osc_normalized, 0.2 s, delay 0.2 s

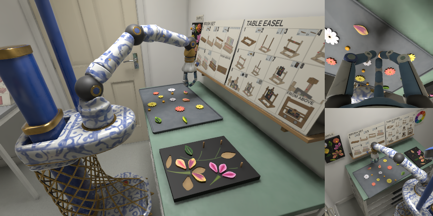R 595 238 101, -1 0 -100, 8 -100 0, 10, tips 0 -15 145, 10 6 144, -10 6 144. Base. Camera 260 -673 470, 14 86 -49, 98 -20 -6

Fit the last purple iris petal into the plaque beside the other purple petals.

[0.019, 0.107, -0.110, 0.000, 0.000, 0.000, 0.71, 0.000, 0.000, 0.000, 0.000, 0.000, 0.000, 0.000, 0.000, 0.000, 0.000, 0.000, 0.000]
